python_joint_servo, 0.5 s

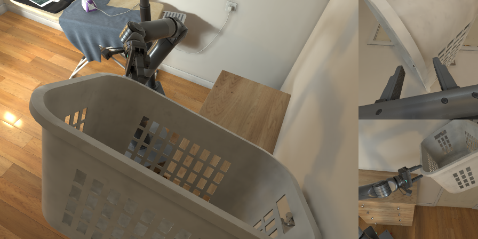R joints 88 -42 36 98 89 45 19, 529 -12 1543, 99 -14 2, -3 -31 -95, 56. Camera 1045 -76 2101, -52 20 -83, 32 95 3
arm.servo_j([1.527, -0.740, 0.627, 1.708, 1.548, 0.788, 0.330])
arm.gripper.move(0.056)

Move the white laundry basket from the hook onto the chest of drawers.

arm.servo_j([1.874, -0.921, 0.750, 1.419, 1.214, 0.940, 1.121])
